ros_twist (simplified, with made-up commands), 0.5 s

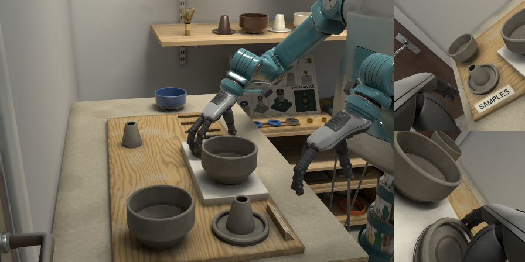R 446 -229 62, 2 -3 -100, 97 23 2, 96, tips 15 -14 121, 21 110 122, 4 111 122. L 397 152 138, -5 0 -100, -100 0 5, 96, tips 15 12 123, 21 -106 124, 4 -106 125. Camera 917 758 555, -36 -85 -39, -92 39 1

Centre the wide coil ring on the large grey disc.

right_twist: {linear: {x: -0.002, y: 0.002, z: -0.014}, angular: {x: 0.00, y: 0.00, z: 0.00}}
right_gripper: {position: 0.095}
right_thumb: {thumb_x: 0.000, thumb_y: 0.000, thumb_z: 0.000}
right_index: {index_x: 0.000, index_y: -0.003, index_z: 0.002}
right_middle: {middle_x: 0.000, middle_y: 0.000, middle_z: 0.000}
left_twist: {linear: {x: 0.000, y: 0.000, z: 0.000}, angular: {x: 0.00, y: 0.00, z: 0.00}}
left_gripper: {position: 0.096}
left_thumb: {thumb_x: 0.000, thumb_y: 0.000, thumb_z: 0.000}
left_index: {index_x: 0.000, index_y: 0.000, index_z: 0.000}
left_middle: {middle_x: 0.000, middle_y: 0.000, middle_z: 0.000}
